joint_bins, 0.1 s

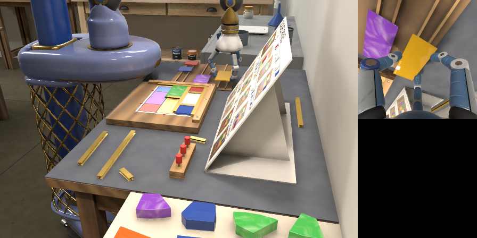R joints -11 37 -5 113 6 30 1, 481 50 34, -1 0 -100, 100 1 -1, 64, tips 0 -44 146, 33 20 146, -33 20 145. Torso joints 585. Base. Camera 621 -1103 435, -24 86 -45, 97 26 -2

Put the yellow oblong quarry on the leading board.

135 121 128 135 127 128 121 88 128 128 128 128 128 128 128 128 128 128 128 128 128
